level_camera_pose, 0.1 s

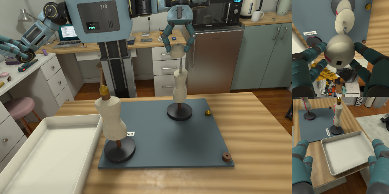R -503 165 555, 76 52 -39, -38 -13 -92, 112, tips 19 -66 131, 19 66 131, -19 66 131, -19 -66 131. L 99 199 581, -7 95 -30, 98 1 -21, 45, tips 19 30 130, 19 -31 131, -19 -33 131, -19 26 131. Base. Camera 1322, -5 56 82, 100 9 0
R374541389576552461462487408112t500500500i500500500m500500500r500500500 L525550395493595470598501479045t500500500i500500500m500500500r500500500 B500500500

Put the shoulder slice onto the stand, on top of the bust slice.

L529553399493595470598500478030t500486497i500521494m500522495r500481494
